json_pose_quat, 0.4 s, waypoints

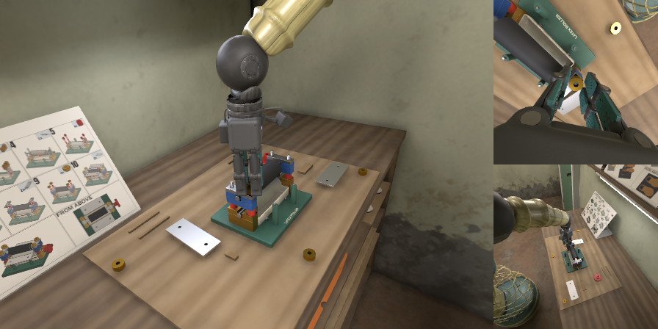R 730 -148 147, -1 0 -100, -31 95 0, 27. Base. Camera 519 302 464, 38 -79 -48, -91 -40 -5
{"arm": {"position": [0.730, -0.148, 0.147], "rotation": [0.003, 0.156, -0.988, -0.002], "gripper": 0.027}, "base": [0.000, 0.000, 0.000]}

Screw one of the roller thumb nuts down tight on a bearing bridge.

{"arm": {"position": [0.730, -0.148, 0.145], "rotation": [0.000, 0.565, -0.825, -0.004]}}
